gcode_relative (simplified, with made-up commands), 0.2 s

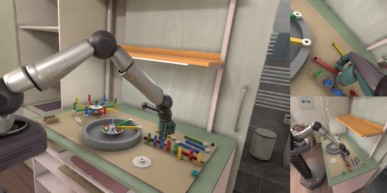R 605 -324 35, -12 -1 -99, 99 8 -12, 21, tips 15 29 124, 24 64 125, 7 64 125, -10 40 66, -21 39 60. Base. Camera -212 -633 483, 86 45 -26, 48 -87 8

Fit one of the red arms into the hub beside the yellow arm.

G91 G1 X0.0 Y-0.2 Z-5.5 A0.0 B0.0 C0.0 S13.4
M100 (thumb) 0.1 2.6 0.0
M100 (index) 0.0 -4.1 0.1
M100 (middle) 0.0 -4.1 0.0
